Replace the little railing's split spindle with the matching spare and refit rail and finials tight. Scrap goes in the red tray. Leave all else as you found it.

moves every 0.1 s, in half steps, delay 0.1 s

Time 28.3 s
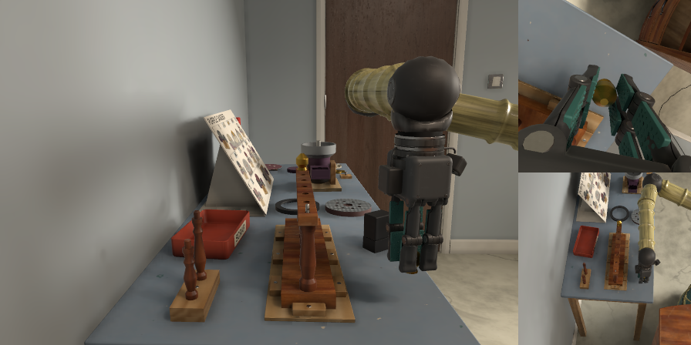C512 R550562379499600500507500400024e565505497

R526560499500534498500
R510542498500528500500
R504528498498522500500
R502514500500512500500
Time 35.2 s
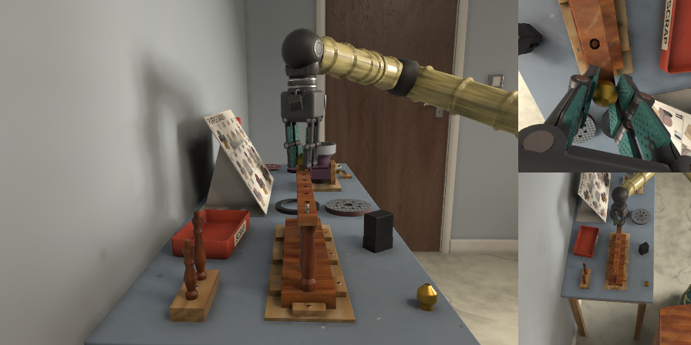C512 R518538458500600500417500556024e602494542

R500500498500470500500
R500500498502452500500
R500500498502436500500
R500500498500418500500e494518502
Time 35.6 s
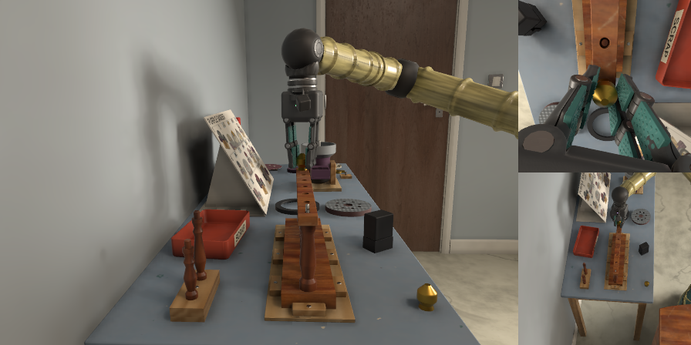C512 R518538458500600500403500525024e602495542

R500498498500406500500
R500498498500400500500
R502498498502398500500e494516502
R502498498502400500500
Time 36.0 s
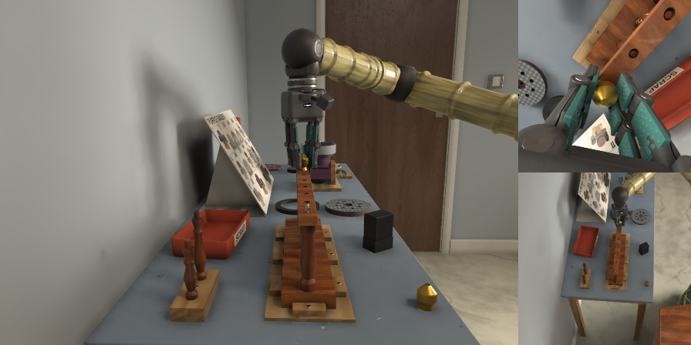C512 R518538458500600500408500461024e601498543

R502498498500400500500
R500498498500400498500e494520502
R500498500502400498500
R502500500502398500500
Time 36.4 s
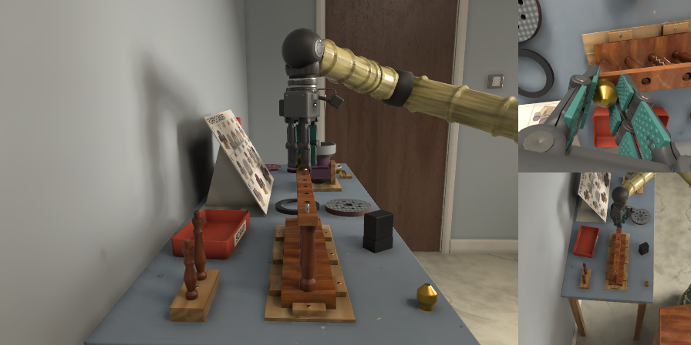C512 R518538458500600500460500408024e600502543

R502498500502398500500
R500498500502398500500e492518500
R500500500502400500500
R500498500502420500512
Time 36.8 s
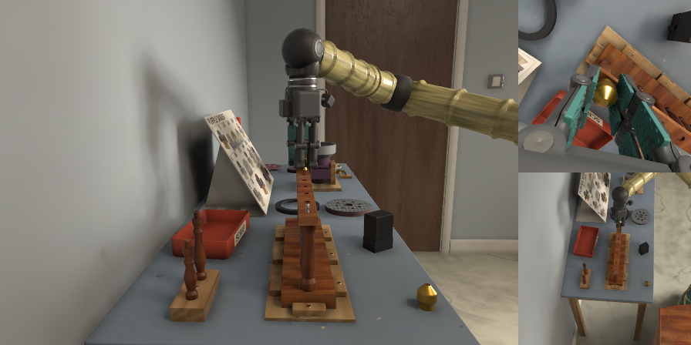C512 R518538458500600499535500406024e599506543

R502498500502460500500
R500500500500508500500
R500500498500558500500
R500500498500590500500e502490498
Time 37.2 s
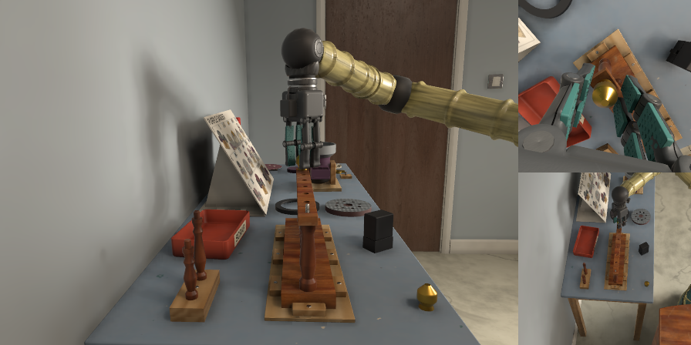C512 R518538458500600499549499413036e598507543

R502498498500600500500
R500500500500600500500
R500498500500600500500
R500500498500600500500e502488498
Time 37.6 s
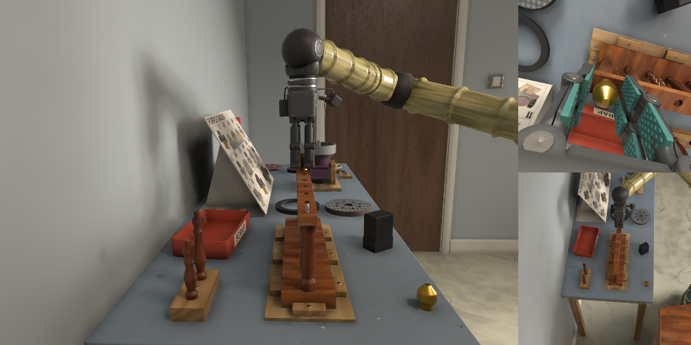C512 R518538458500600500468500405036e600502543

R500498498500600500500
R500500500500602500500
R502498500500604500500e506486500
R502498500500604500500
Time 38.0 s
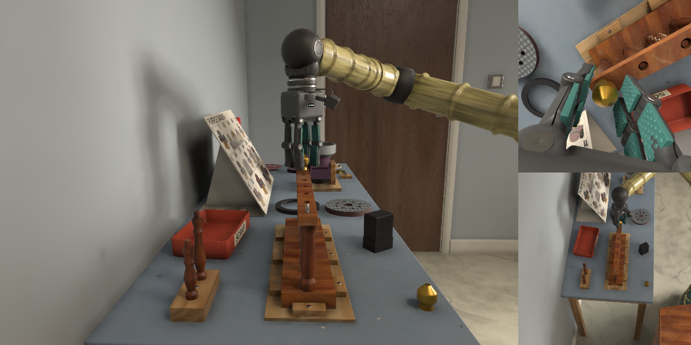C512 R519538458500600500410500455036e601499543

R500500500500604500500
R500500498500606502500
R500498498500604502500e506486498
R500498500500606500500
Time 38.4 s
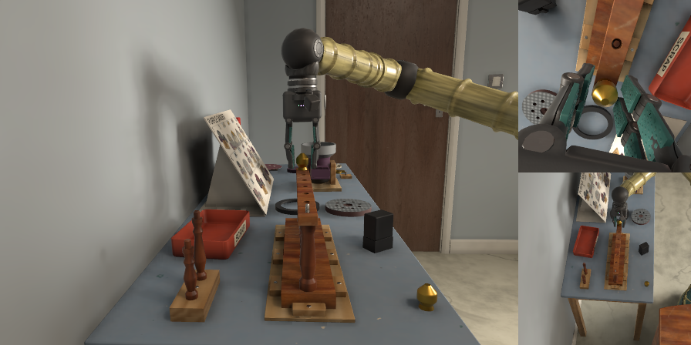C512 R518538458500600500403500523036e602496542

R500500500500604500500
R500498500500604500500
R502498498500604500500e506484498
R500498498500606502500
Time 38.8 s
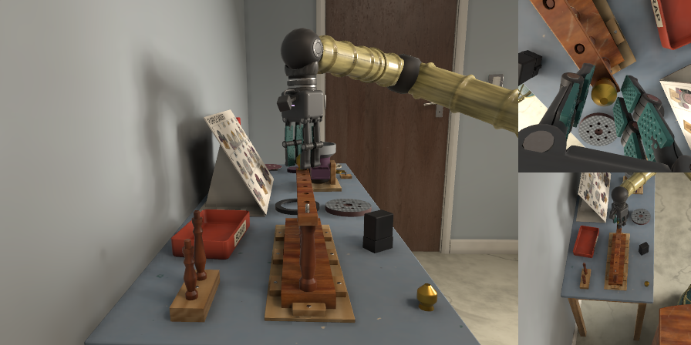C512 R519538458501600500457500590036e603491541

R500502500500604502500
R500498500500604500500e506482496
R500498498498604500500
R500500498500604500500
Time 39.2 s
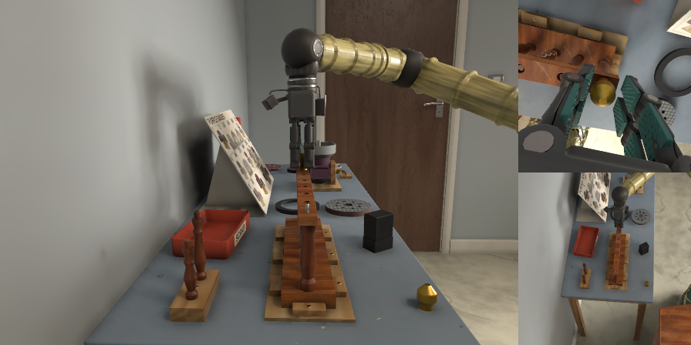C512 R518538458500600500525500597036e604488541

R502500500500606500500
R500498498500604502500e508478494
R500498500500604500500
R500500500500604500500
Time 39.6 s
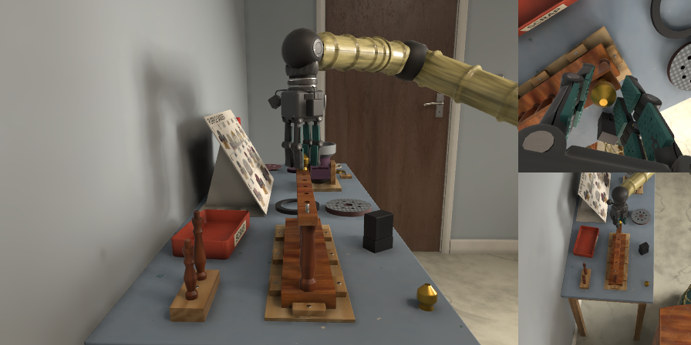C512 R518538458500600500587500550036e606483540

R500498500500606500500e508476492
R502498498500604500500
R500500500500604500483
R500498500500572500500
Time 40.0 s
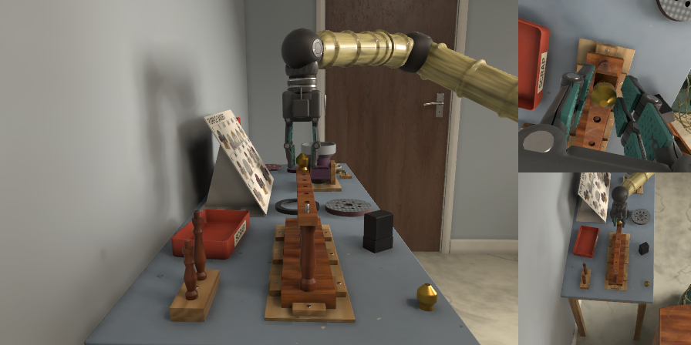C512 R518538458500600500596500473036e608477538

R500498498500532500500
Re500504502
hold
R500498500500500502492
